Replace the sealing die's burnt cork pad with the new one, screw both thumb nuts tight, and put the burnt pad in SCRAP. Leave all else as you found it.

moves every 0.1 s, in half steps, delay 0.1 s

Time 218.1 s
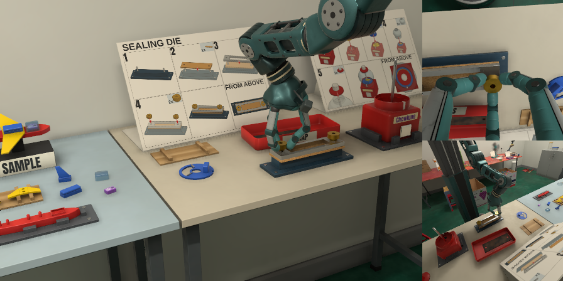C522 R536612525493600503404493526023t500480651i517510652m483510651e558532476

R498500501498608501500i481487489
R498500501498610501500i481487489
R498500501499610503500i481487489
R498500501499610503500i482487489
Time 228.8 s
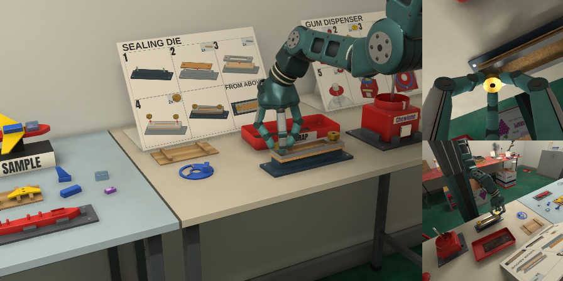C522 R535612525507600497590493457028t500477652i520511652m481511652e575543460

R500500500501390502500t500495500
R500500500498390501500m496502500
R500500500498390501500t500499500
R501498502500390500500
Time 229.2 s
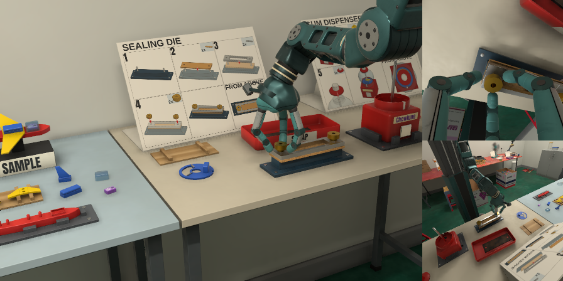C522 R535612525507600503594493534039t500472652i524514652m477513652e573539470

R501498502500390500500
R500500500499390498500
R500500500499390498500
R500498500499390498500
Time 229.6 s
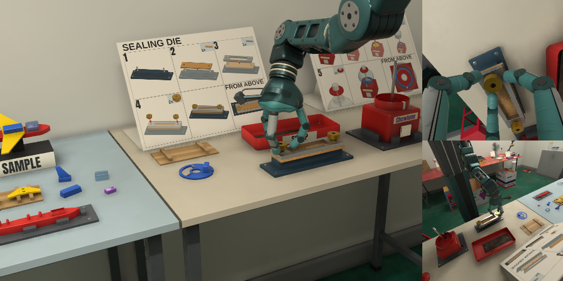C522 R536612525502600507539492592040t500472652i525514652m476514652e567532480

R500498500500390500500
R500500500500390500500
R500500500499390498500
R500498500499390498500
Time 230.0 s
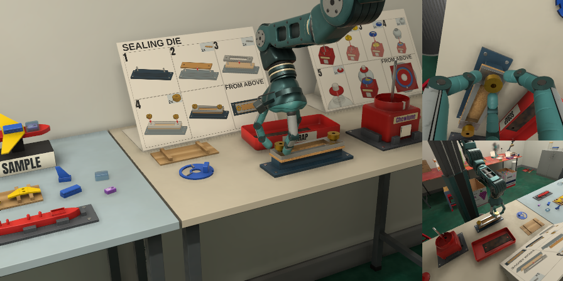C522 R536612525496600507460492591040t500472652i525514652m476514652e560527484

R498500501500392500500
R500500500500392500500
R500500500502390499500
R499500498502390499500
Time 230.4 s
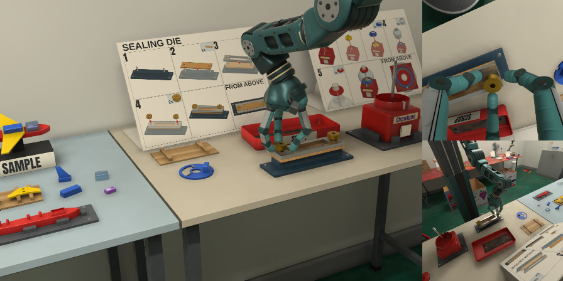C522 R536612526493600502406492534040t500472652i525514652m476514652e558529479

R499500498502390499500
R500500500500390500500
R500502500500390500500
R500502500500390500500
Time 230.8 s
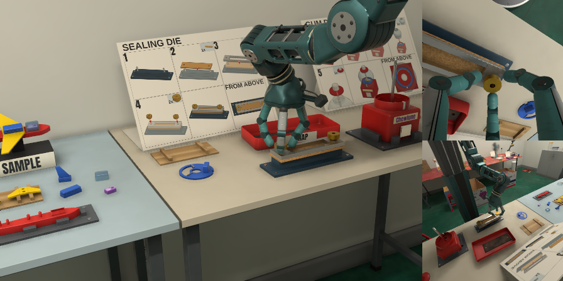C522 R535612525494600496411493455040t500472652i525514652m476514652e562537469

R499500498501392502500
R500500500501392502500
R500500500501394502500
R500500500503412501500
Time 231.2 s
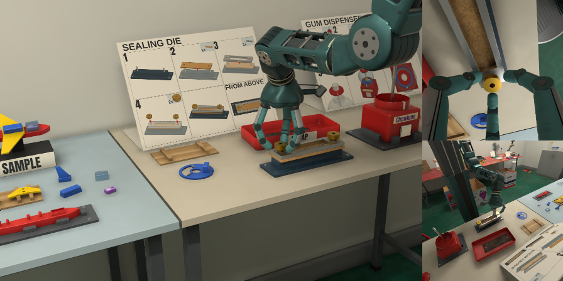C522 R535612525498600492472492404040t500472652i525514652m476514652e569542460

R500500500503436501500
R500500500500466500500
hold
hold
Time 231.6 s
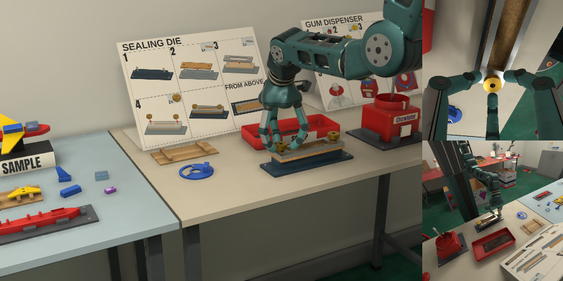C522 R535612525502600493520493402040t500472652i525514652m476514652e573543457

R500500500501500502500
hold
R502500499500500500500
hold
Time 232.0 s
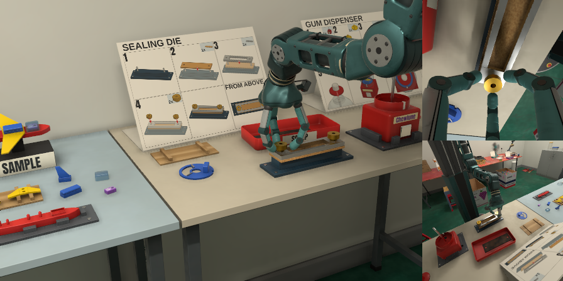C522 R535612526501600494521494402040t500472652i525514652m476514652e573543457

hold
R499502498
R501502497
hold
hold
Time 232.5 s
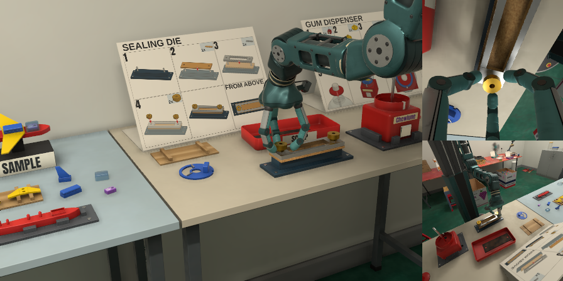C522 R536612525502600493521493402040t500472652i525514652m476514652e574543457

hold
Rt500504500i496498500m504498500
hold
R497500499500502500500t500504500
Rt500504500i496498500m504498500
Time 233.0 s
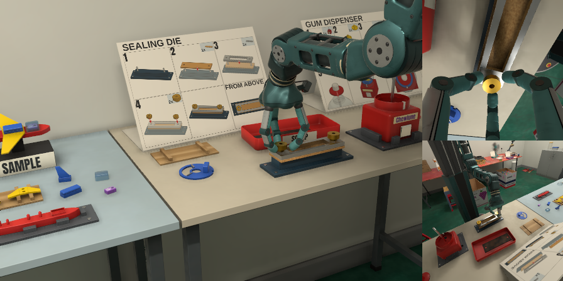C522 R536612525502600493520493402033t500475652i522513652m479512652e574544457

R500500500500504500500t500504500i496498500m504498500
R501500502500506500500t500499500i496498500m504498500
R500500500500512500500i496498500m501499500
R500500500500524500500t500504499i496497498m505497498
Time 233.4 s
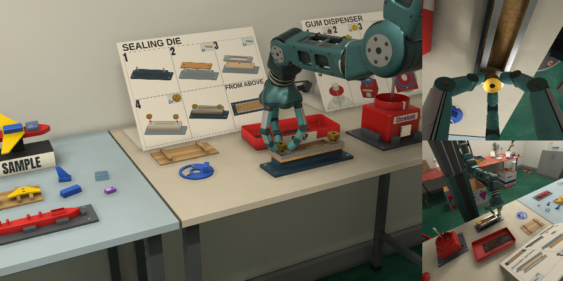C522 R535612525501600493517493402028t500476652i519511653m481511653e573543457

R500500500500558500500t500512496i488493494m513493494
R500500500498592501500t500518492i481489488m520488488
R500500500499608498500t500518492i480489488m521488487
R500500500499612498500
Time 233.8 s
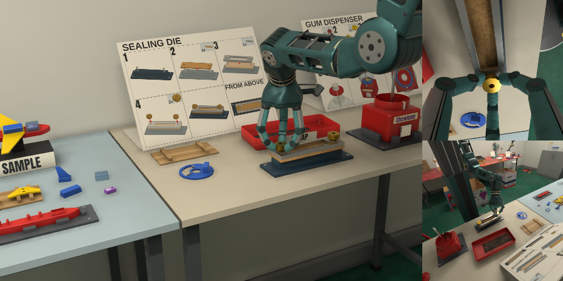C522 R535612525497600493468492406023t500478652i516509651m483510652e570542459

R500498500500612500500
R502498499500610500500m520489488
R502498499499610498500
R502498499499610498500
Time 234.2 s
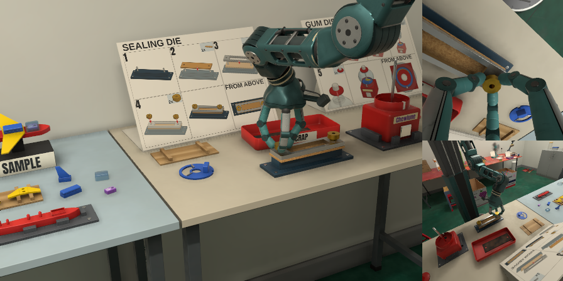C522 R535612525493600497409493460023t500479652i516509651m483510652e563538467

R502500499498610501500
R502498499498612501500
R501498497498610501500
R501498497500610500500
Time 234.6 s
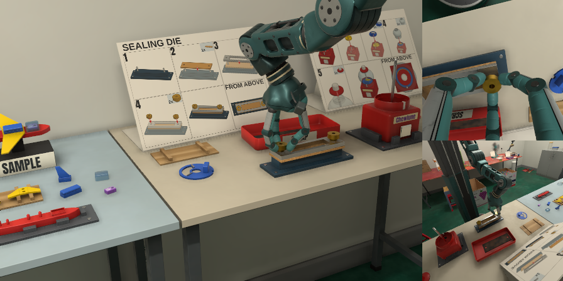C522 R535612525493600503408492539023t500479652i516509651m483510652e558530478

R501498497498610501500
R501498497498612501500
R501500497498612501500
R501500497500610500500
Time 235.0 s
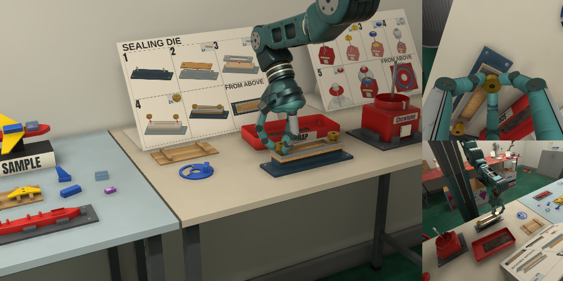C522 R535612526498600507466493594023t500479652i516510651m483510652e559526485

R501498497501610502500i481490489m521489488
R501500497501612502500
R501500497501612502500
R499500498501612502500
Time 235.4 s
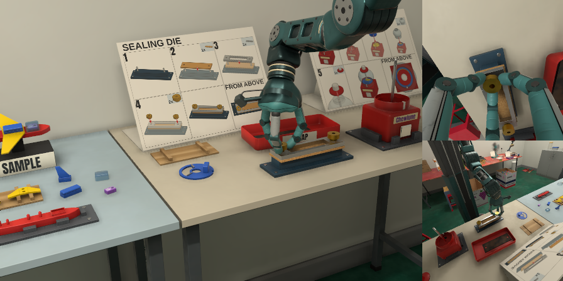C522 R535612526504600506545493589023t500479652i517510651m483510652e566531482

R499500498503610501500i481490489m521490488
R499500498503612501500i481490489m521490488
R499500498503612501500i481490489m521490488
R499500498503612501500i481491489m521490488
